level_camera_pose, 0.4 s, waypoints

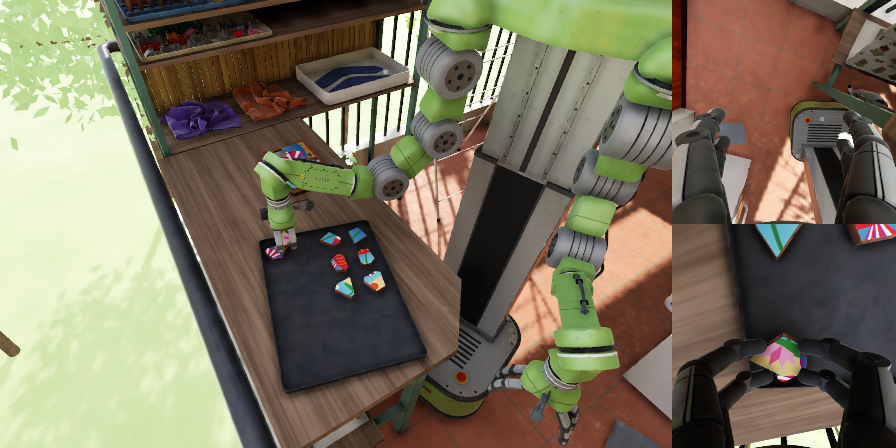R -151 829 740, 0 100 -1, 25 -1 -97, 30, tips 19 -24 131, 18 22 131, -18 23 130, -18 -20 131. L 390 833 291, 0 100 0, -73 0 68, 126, tips 18 74 147, 18 -74 147, -18 -74 147, -18 74 147. Base. Camera 872, -1 72 70, 100 1 0
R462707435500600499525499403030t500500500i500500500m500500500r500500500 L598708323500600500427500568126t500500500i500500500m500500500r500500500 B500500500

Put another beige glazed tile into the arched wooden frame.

R456708471500600500561500420015t499508496i500487493m500487494r500513493
